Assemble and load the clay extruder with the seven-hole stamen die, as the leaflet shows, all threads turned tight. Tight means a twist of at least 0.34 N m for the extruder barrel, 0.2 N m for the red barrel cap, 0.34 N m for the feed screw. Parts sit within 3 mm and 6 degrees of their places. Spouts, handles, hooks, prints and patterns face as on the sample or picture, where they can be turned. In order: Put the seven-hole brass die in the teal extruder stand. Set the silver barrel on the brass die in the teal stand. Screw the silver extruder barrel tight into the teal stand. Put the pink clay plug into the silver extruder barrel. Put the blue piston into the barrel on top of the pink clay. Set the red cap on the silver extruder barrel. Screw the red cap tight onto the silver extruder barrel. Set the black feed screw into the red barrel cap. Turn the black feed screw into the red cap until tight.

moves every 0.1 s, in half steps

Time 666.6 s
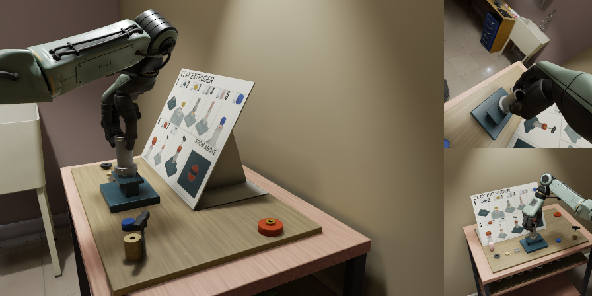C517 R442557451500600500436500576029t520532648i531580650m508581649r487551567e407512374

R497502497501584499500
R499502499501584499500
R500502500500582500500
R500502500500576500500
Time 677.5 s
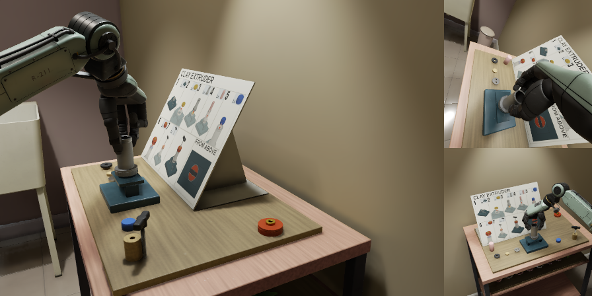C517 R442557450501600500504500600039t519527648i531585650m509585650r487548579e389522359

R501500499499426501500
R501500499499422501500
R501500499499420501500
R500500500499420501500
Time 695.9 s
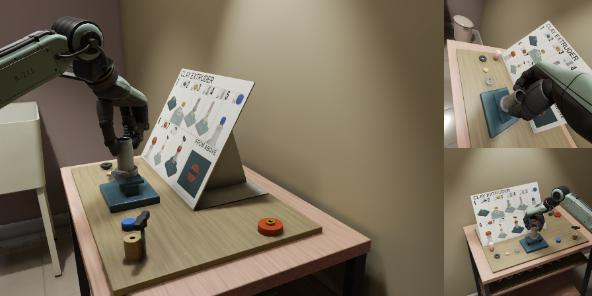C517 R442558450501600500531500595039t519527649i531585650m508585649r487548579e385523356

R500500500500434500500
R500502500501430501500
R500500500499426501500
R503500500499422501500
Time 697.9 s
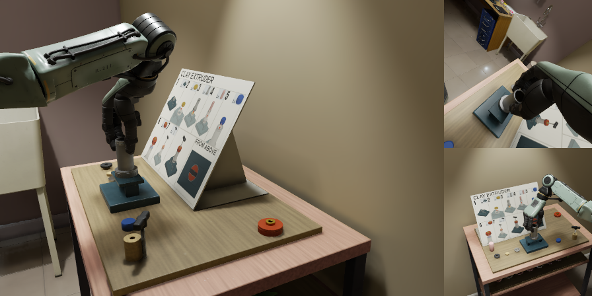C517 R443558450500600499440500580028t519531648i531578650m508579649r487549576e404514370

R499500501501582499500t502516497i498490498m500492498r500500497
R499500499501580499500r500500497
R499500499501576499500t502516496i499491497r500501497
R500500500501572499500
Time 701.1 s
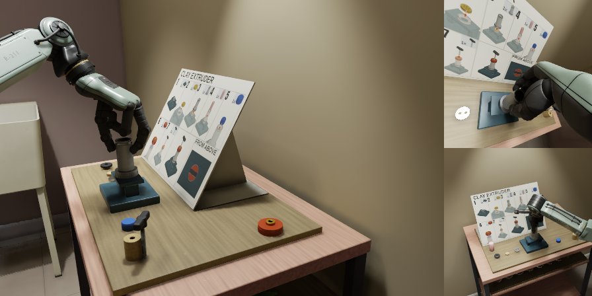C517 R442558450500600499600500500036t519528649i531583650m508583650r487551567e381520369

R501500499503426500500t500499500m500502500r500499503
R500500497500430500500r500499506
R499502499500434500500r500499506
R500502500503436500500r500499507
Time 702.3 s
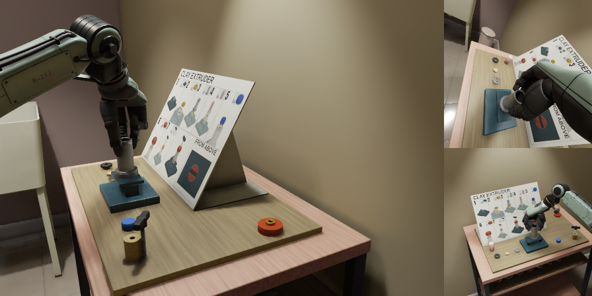C517 R443558450501600500504500600039t519527649i531584650m508585650r487548579e389522358

R500500500499424501500
R500502500499420501500
R500500500499418501500
R500500500499426501500t500503500i500497500m500497500
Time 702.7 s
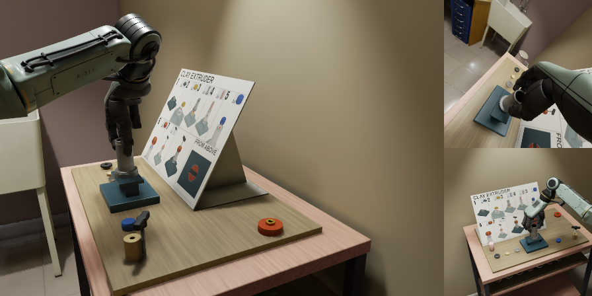C517 R442558450501600501447500585039t519527649i531585650m508585650r487548579e401516368

R500498500499452501500t500505500i500495500m500494500
R500498500499476501500i500495500
R499498499500488500500t500499500i500495500m500494500
R499500499500496500500i500495500m500494500
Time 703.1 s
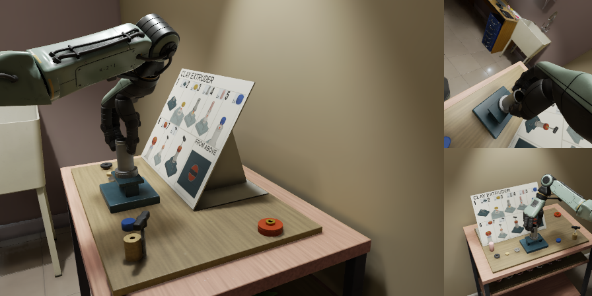C517 R443558450500600501428500569032t519529649i531579650m508580650r487548579e407512373

R500500500499506501500i499494500m500499500
R500500500499522501500t501507499i499498499m500498498
R501502499500546500500t501514497i499497498m500496497r500500497
R501500499500564500500t502516497i499496498m500494498r500500496
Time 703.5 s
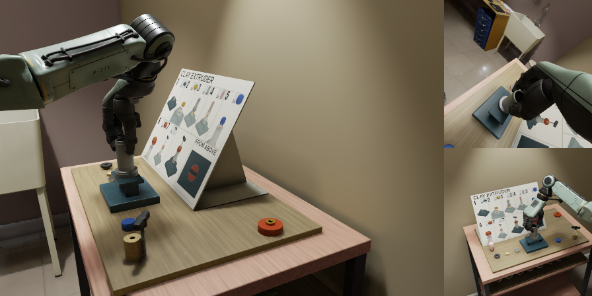C517 R443558450500600500441500581030t519529648i531577650m508578649r487548579e403514370

R500500497500572500500t501513497
R499500499500572497500t502513498i499493499m500493498r500500497
R499500501500572497500t502514497i499492498m500492497r500500497
R500500500500560500500t502515497m500491497r500500497
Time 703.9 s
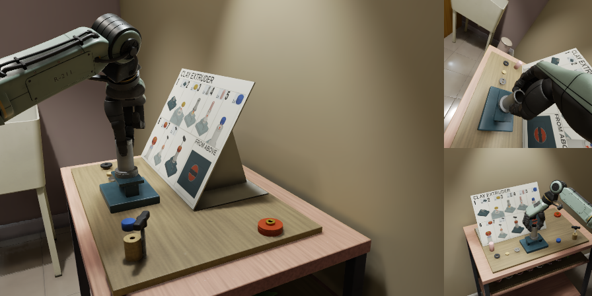C517 R443558450500600500491500600028t519530648i531577650m508578650r487548574e392521361

R499500499500532500500t503516496r500501497
R499500499501510499500r500501497
hold
Rr500501497
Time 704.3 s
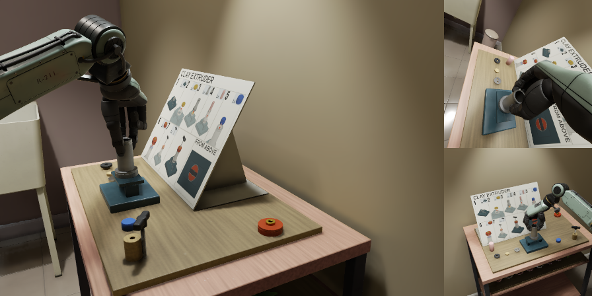C517 R443558450500600501506499600028t518531648i531577650m508578650r487549570e389522358

hold
hold
R500500500499524501500r500502499
R500500500499552501500
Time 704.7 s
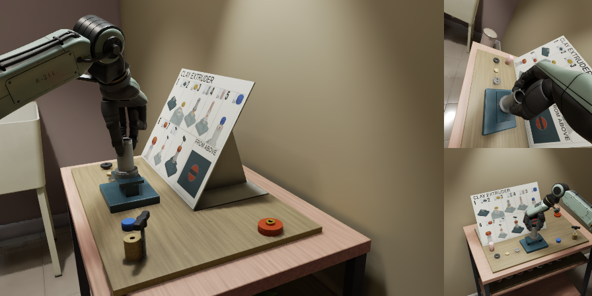C517 R443558450500600500513500599028t519531648i531577650m508578650r487551568e388522358

R499500499499564499500t503512498i499495499m499494498r500501499
R499500499500564497500t504512497m499493497
R499500499500564500500t506514497i498494498m499492497
R501500499500564500500t508515497i498493498m500490497
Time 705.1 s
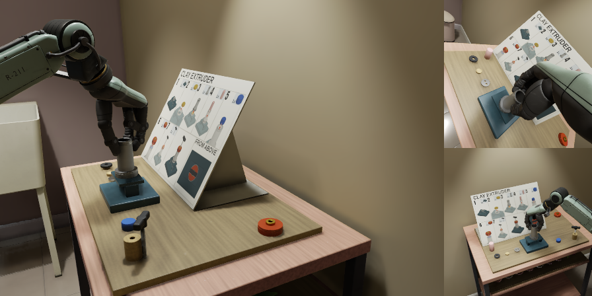C517 R442558450500600500557500582028t515531648i532577650m508580650r487552567e382524355

R501500499499552499500m500489496
R501498499499528499500t510515497
Rt512515497
R503500497500502500500
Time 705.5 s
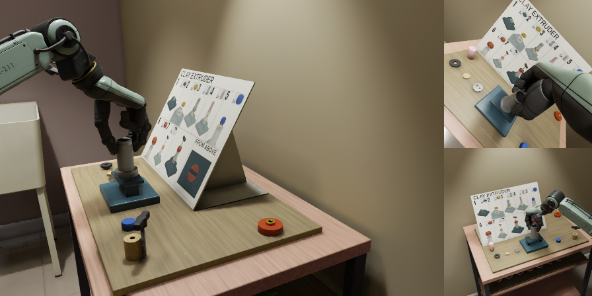C517 R442558451500600500574500567028t514531648i532576650m508580651r487552567e380524356

Rt513516496
Rt507515496
R503500494500508500500t506523493i498491497m499485494r500500501
R503500494500522500500t506532489i497486495m499480491
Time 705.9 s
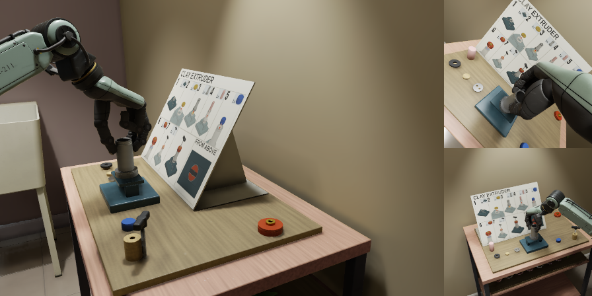C517 R442558451500600500575500566027t521532648i531575649m508580650r487552567e380524356

R503502494500532500500t506533489
R503502494499536501500m498479491
R503504494499536501500t509532489r500500499
R503504494497536500500t512532489
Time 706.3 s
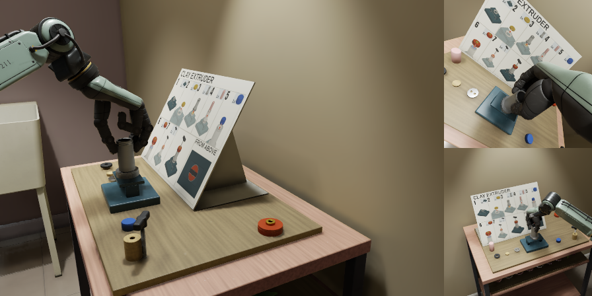C517 R443559451500600500589500547025t515533648i531573649m508581650r487552568e380523358

R502504493497530500500i497489496m499477490
R500506492499518501500
Rt516532488
R500504492
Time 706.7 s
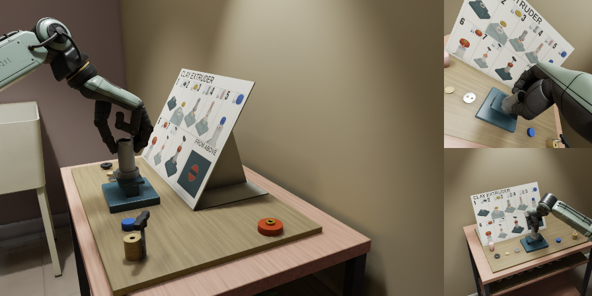C517 R443559451501600500593499535025t514533648i531573649m508582651r487552567e380523360

hold
R500504492499510501500
R500504492499524501500t517532489m499476490
R499504493499536501500
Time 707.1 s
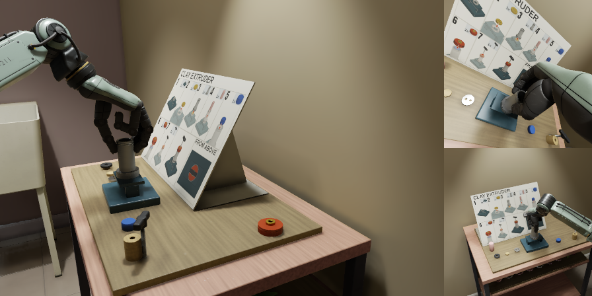C517 R443559451501600500596499526025t514533648i531574649m508582651r487552567e380523361

R499504493499540501500t519532488
R499504493499532501500
R497504491497518503500t502523491m499474488
Rt490514495i499491497m500481493
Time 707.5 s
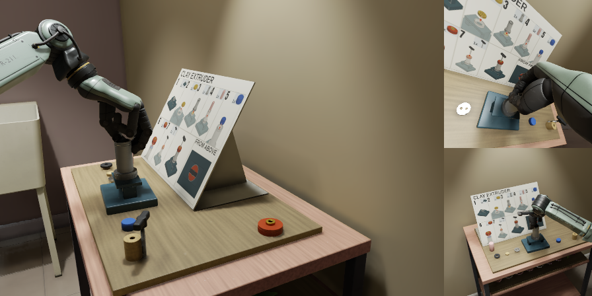C517 R444559451501600500600499509000t534553642i529567647m507576649r487552567e381521366

hold
Rt490514495i499491497m500481493
R493502493499506501500t491515494i499490497m499480493
R493502493500516503500m498479492
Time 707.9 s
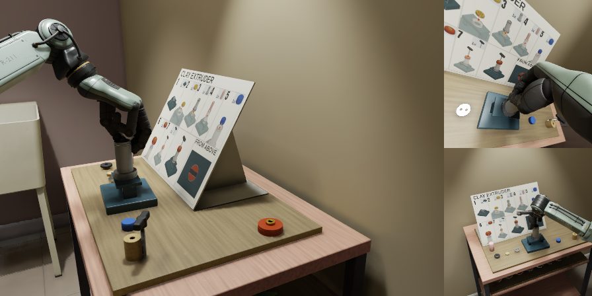C517 R444559451501600500600499505000t533553643i530566647m509577650r487552567e381521367

R493504493500526503500t491516493i499489496m498478491
R493504493500530503500t491517493i498489496
R492504491500530503500m499477491
R490504493499530504500t492518492
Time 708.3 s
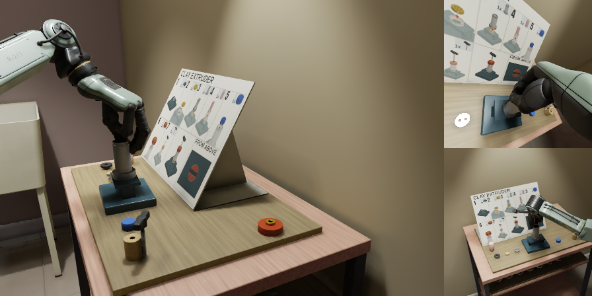C517 R444559451501600501599499483000t531554643i529566648m508573650r487552567e382519371

R489504494497524503500i498487495
Rt494517492i498486495m499481492
Rt494517492
Ri498485494m499482492
R490502498500500503500t494518492i498484494
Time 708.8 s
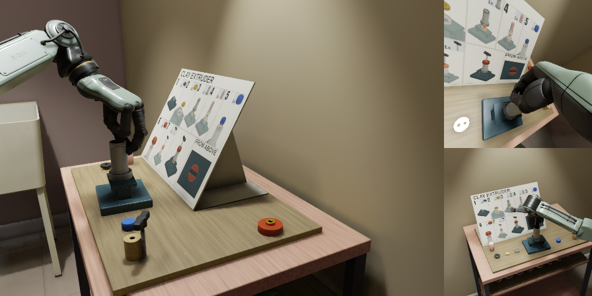C517 R444559450501600500597499475000t530554643i529567649m507569650r487552567e383518374

R490504498500506503500
R489504497500520503500t495518492m500482492
R487504498499530504500t495519491i498483493m500482491
R489504500499534504500
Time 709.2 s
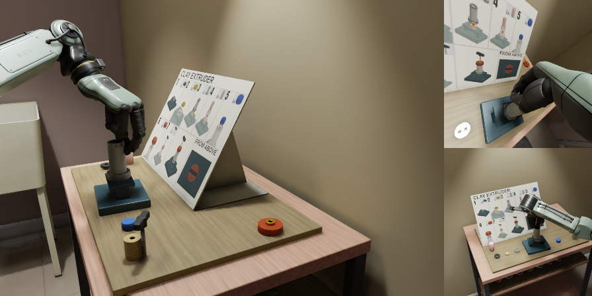C517 R444559450501600500592499460000t529555644i530567650m507565649r487552567e384517378

R490502501499534501500t495519491i497482493m499483492
R490500501499534501500
R490500501500526503500t495519491
R489500503500514503500t495520490i497481492m499485492
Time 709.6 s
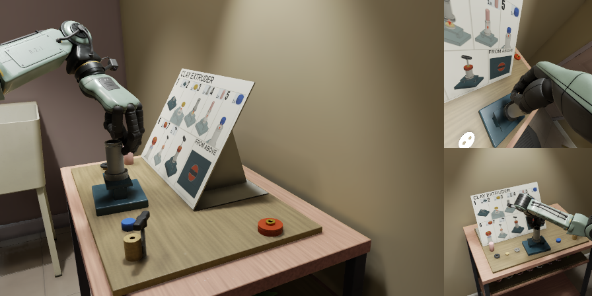C517 R444559450501600500581499441000t529556644i530567650m508565649r487552567e386513384

Rm499484492
hold
R490502504
R491502505500498503500t496516492i497484494m496487493r500500501
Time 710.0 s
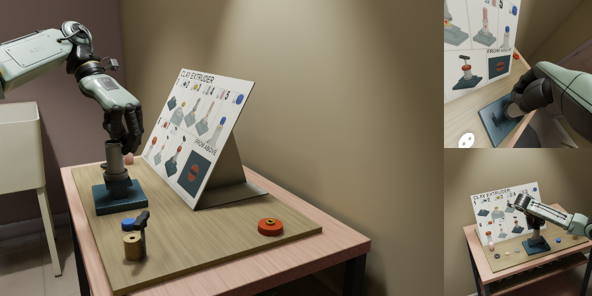C517 R444559449501600500580499440000t529556644i531567650m511563649r487552567e386513384

Rt492500499i499497498m497497497r500498505
R491500505500496503500t490479503i501513500m497514500r500499508
R491500505500494503500t490470504i502519501m499520501r500498510
R493500501500488503500t495471504i500518501m499519501r500498508
